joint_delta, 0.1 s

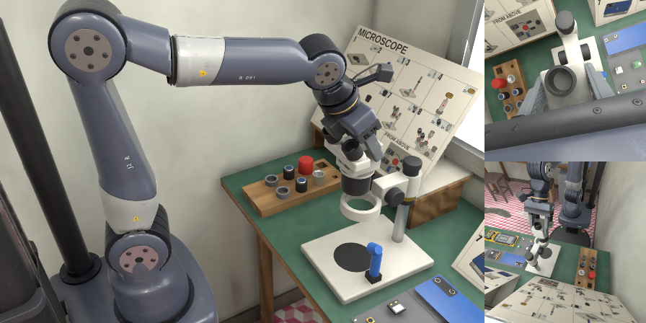R joints 14 6 93 7 51 -14, 499 -86 304, 51 -2 -86, -6 -100 0, 56. Torso joints 408. Base. Camera -2 -611 766, 34 75 -57, 89 -45 -6

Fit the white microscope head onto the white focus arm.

R522513501512489472490 B500500500
